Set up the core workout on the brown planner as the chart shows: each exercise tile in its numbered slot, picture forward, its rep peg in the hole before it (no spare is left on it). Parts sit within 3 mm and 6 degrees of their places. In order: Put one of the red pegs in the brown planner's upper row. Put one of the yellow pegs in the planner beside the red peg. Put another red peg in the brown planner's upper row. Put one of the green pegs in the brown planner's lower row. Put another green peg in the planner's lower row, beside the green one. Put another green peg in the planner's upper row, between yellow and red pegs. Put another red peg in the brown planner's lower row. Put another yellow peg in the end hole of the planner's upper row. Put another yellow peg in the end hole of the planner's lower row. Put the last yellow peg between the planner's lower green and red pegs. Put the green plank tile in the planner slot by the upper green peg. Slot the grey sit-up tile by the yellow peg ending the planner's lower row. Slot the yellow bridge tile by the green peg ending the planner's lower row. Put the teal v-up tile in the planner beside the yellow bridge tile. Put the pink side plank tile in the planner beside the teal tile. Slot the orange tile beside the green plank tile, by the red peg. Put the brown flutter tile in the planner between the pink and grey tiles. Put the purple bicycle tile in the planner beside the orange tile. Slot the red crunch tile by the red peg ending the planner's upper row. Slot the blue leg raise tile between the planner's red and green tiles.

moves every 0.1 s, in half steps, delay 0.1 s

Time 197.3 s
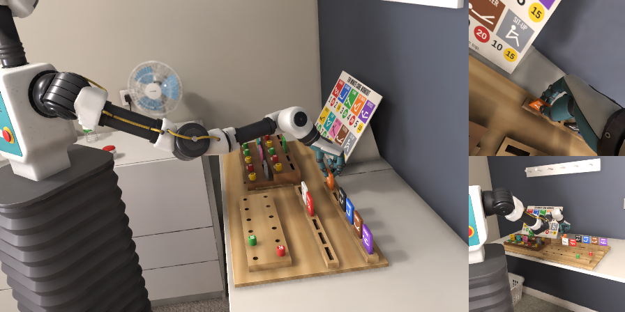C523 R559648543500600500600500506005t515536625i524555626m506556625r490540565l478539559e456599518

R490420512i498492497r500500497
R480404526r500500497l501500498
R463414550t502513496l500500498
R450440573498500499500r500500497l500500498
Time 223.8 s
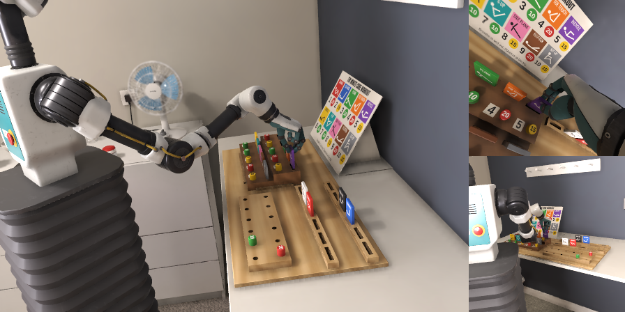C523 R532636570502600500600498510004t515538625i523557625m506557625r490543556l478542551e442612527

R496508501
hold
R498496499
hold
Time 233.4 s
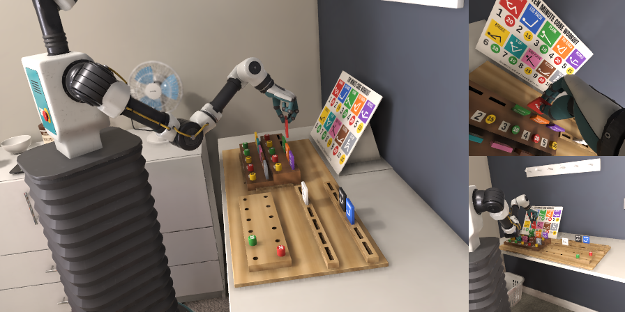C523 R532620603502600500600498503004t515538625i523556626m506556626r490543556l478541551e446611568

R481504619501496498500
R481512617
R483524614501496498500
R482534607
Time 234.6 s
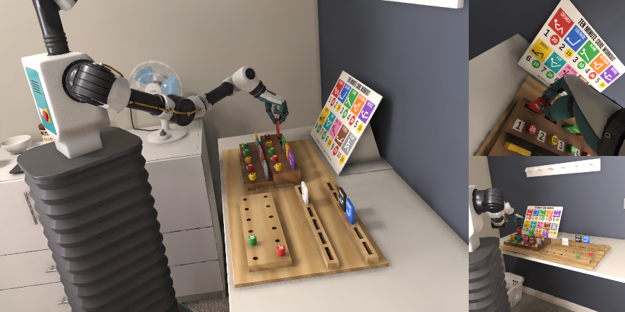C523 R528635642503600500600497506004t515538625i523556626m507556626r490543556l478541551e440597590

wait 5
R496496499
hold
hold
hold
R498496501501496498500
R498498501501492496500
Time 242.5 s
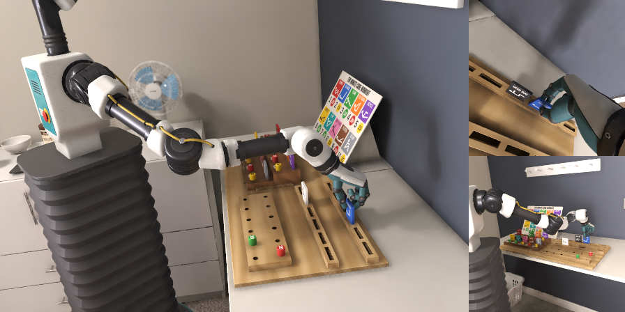C523 R562648493500600500600500507010t515534624i524557626m507559625r490540566l479539560e456596493

Rt500499500i500498499m500495500
Rt500502500i500497499m499499500
R496494501t500507498i499496499m499499499r500500499l500500499
R496474501t501513496i499495498m499498498r500500497l500500497
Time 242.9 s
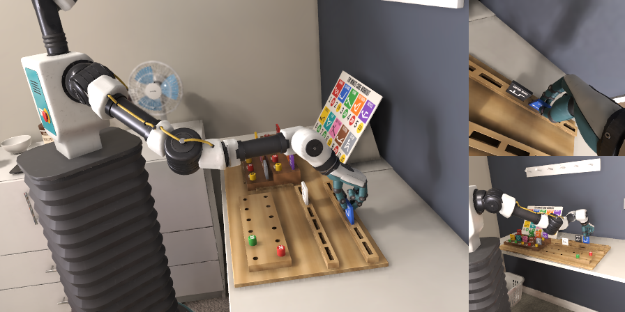C523 R562648493500600500600500507006t515533625i524554626m507554626r490540566l479539560e456596494

R497450503t501514495i498494497m500496497
R496416507t501512496i498493497m500495497r500500497l501500497
R491394516m500494497r500500497l501501497
R486386535i499492498r500500497
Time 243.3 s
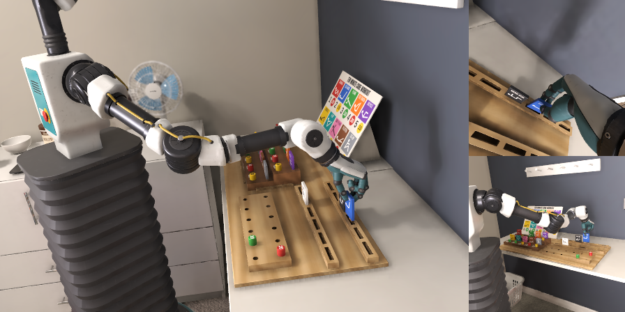C523 R562640494500600500600500507004t515536624i524554626m506555625r490540563l479539557e456593490

R482396557r500500497l500500498
R475418580r500500497l500500498
R473438596
R470464608
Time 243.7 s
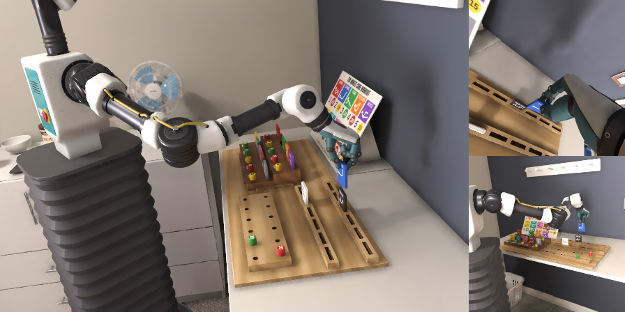C523 R559620504501600500600500507004t515536624i525553626m507555625r491540560l479540554e456586485

R470480614t502512496r499501498l500501499
R467492615
R467496617
R467498615501500498500m499494498r500501499l500501499
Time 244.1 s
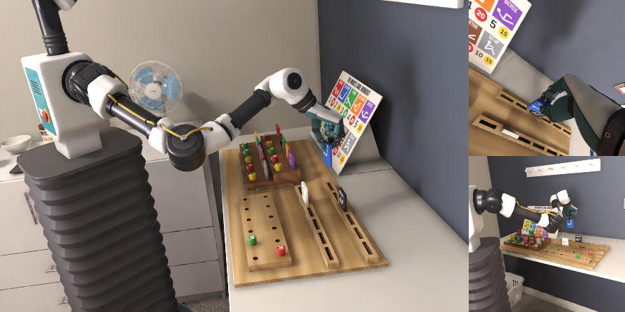C523 R553615526500600500600500507004t515536624i525553626m507555625r490541557l479541552e458596496

R469498616
R468496614
R467496617r500501499
R467496615
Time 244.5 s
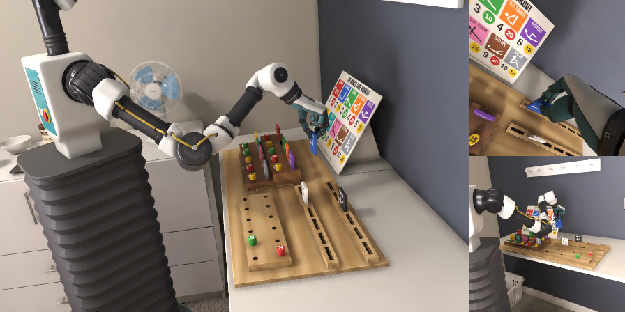C523 R547616549501600500600499506004t515536624i525553626m506555626r490542557l478542551e459607518

R468498614498498499500
R468498614
R468496614
R467496615501500498500
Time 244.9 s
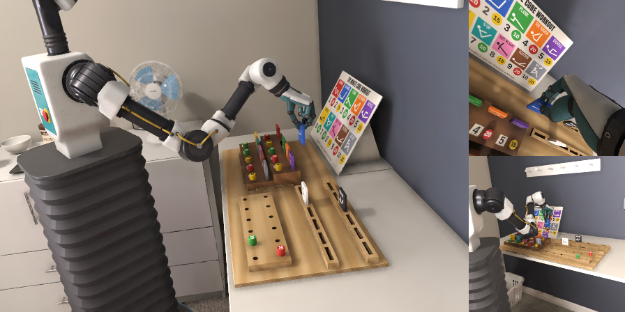C523 R542616573501600500600499507004t515536624i525553626m506555626r490542556l478542551e456612543

R465496615
R466498613
R468496614i497492497r500501500
R468502614
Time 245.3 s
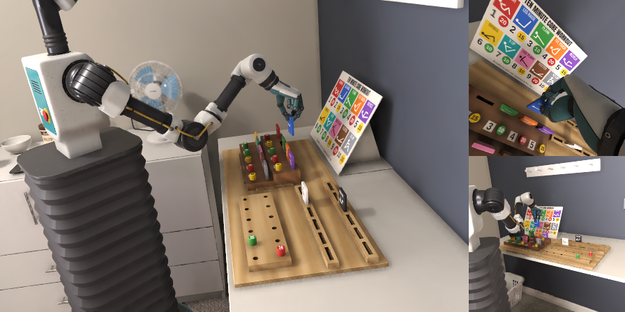C523 R536616596502600500600498507004t515536624i525553626m506555626r490542556l478542551e449610565

R469512610501498498500
R471540596
R476564576
R485572546
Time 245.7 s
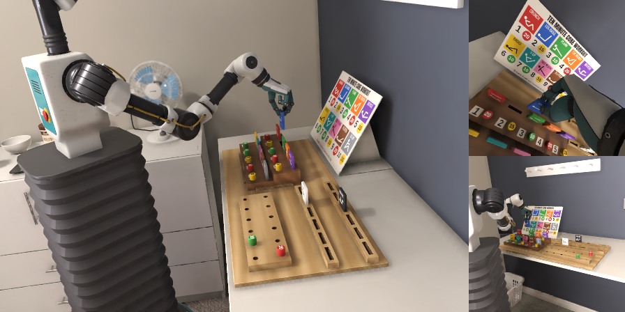C523 R530619618503600500600497508004t515536624i523554626m506555625r490543556l478542551e442606580

R492564521
R497542503
R496526499
R496510499
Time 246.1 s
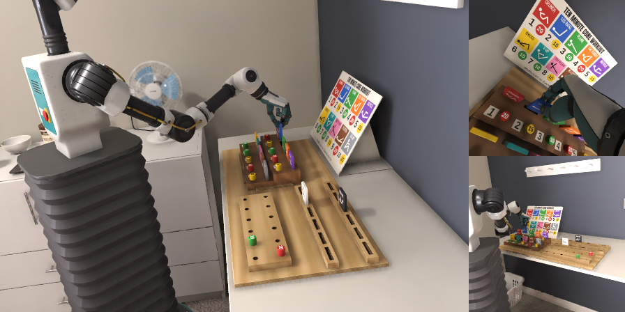C523 R529633624502600500600498508004t515536624i523554626m506555625r490543556l478542551e439608581

R496504501
hold
hold
hold
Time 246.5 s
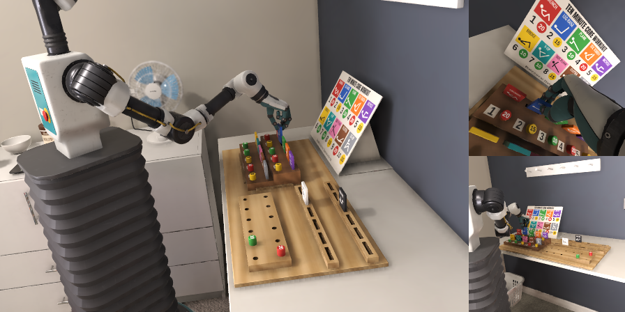C523 R529635624503600500600497508004t515536624i523554626m506555625r490543556l478542551e438609580

hold
hold
R498496499
hold
R498496499
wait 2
R498494499503508497500
R498494501506514493500
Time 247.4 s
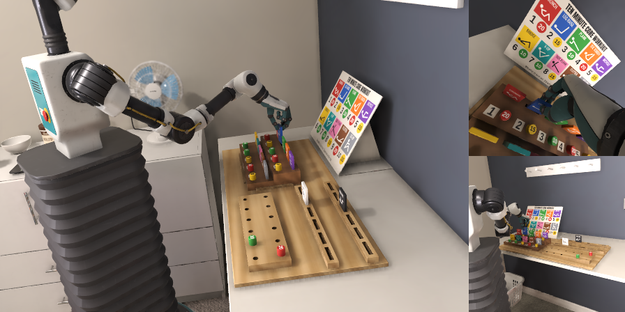C523 R529635624503600500600497508004t515536624i523554626m506555625r490543556l478542551e438609580

R496500501505512495500
R496506501
R498512499
R498514499
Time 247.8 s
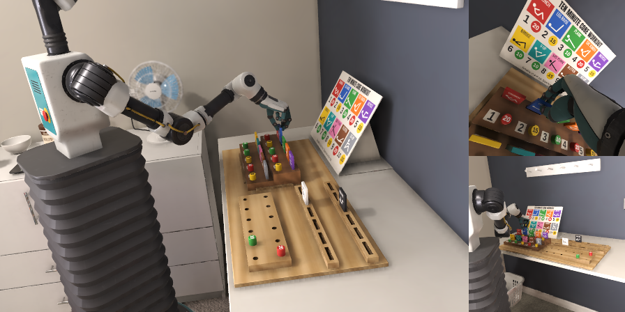C523 R529636624505600503600495501004t515536624i523554626m506555625r490543556l478542551e437610580

R496510499
hold
hold
hold
R498506501
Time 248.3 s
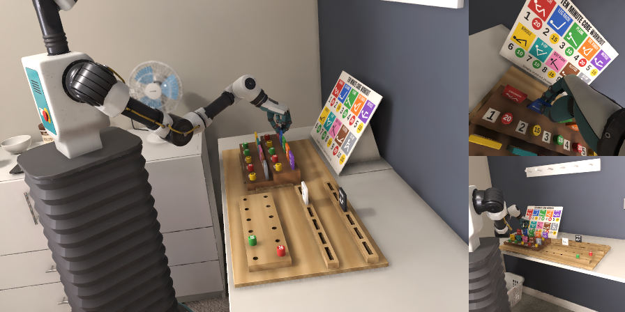C523 R529638624505600503600495501004t515536624i523553626m506555625r490543556l478542551e437611580

R498514501t501509498i499494498m500495498
R498514499t500503499i500498499m500498499
R498506499t500499500i500501500m500501500
Rt500497500i500504500m500504500
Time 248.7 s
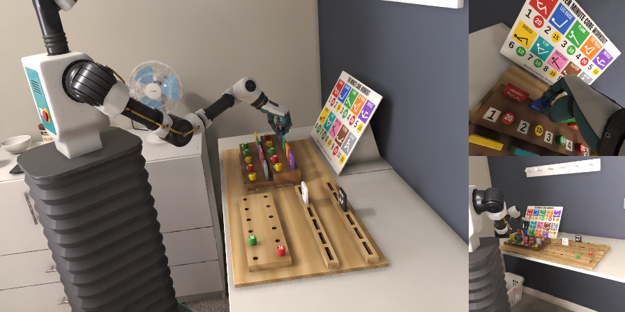C523 R529640624505600503600495501004t515535624i524553626m506555626r490543556l478542551e436611579

R496494501t500496500i500505500m500505500
R496474501t500495500i499509500m500507500r500498503l500499501
R496450499t500499500i500506500m500505500r500497504l501498505
R495418496m500502500r500498506l500499504
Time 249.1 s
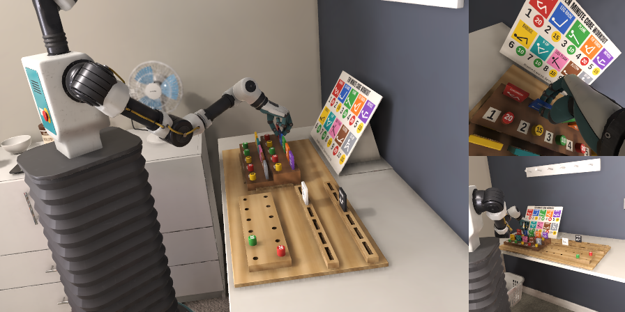C523 R529639624505600503600495501014t515531624i524559626m506560626r490542557l478541551e436611579

R493394494l500499503
R487382486l500500502
R480390474r500500502
R468420451r500500502l500500502
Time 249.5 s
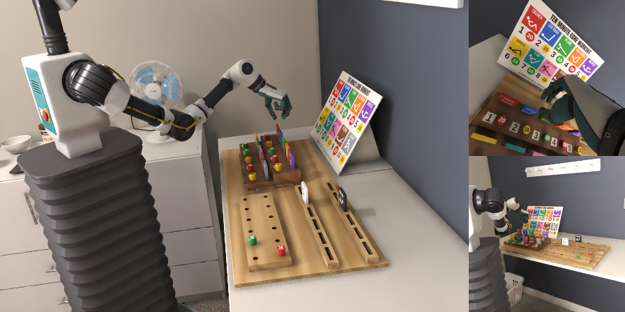C523 R528621623506600503600494501016t515531624i524563626m506562626r490540562l478540556e439607582

R461456433r500500502
R462496435498500499500i500500499r500500502l500500502
R471516454r500500502
R483518479l501500501
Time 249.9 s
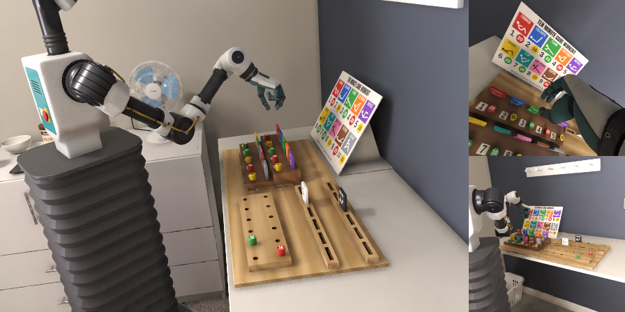C523 R522610611506600503600494501016t515531624i524562626m506562625r490540565l478540558e437610579

hold
Rl501499501
hold
hold
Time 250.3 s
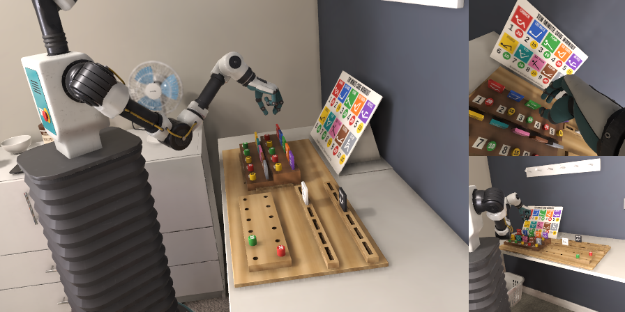C523 R520613609506600502600494501016t515531624i524563625m506562625r490540566l479539559e436613577

hold
hold
hold
hold
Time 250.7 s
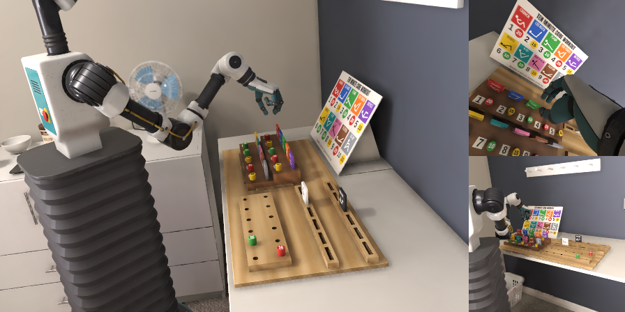C523 R520613609506600502600494501016t515531624i524563625m506562625r490540566l479539560e436613577

hold
hold
hold
hold
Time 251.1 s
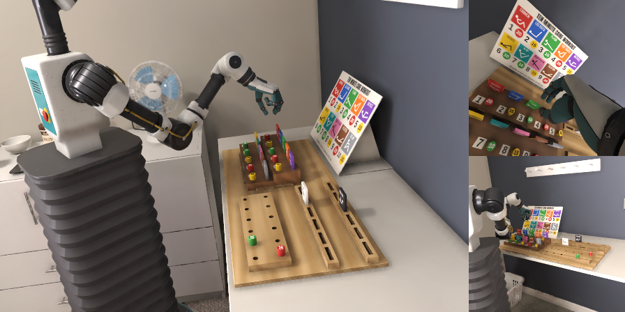C523 R520613609506600502600494501016t515531624i524563625m506562625r490540566l479539560e436613577

done
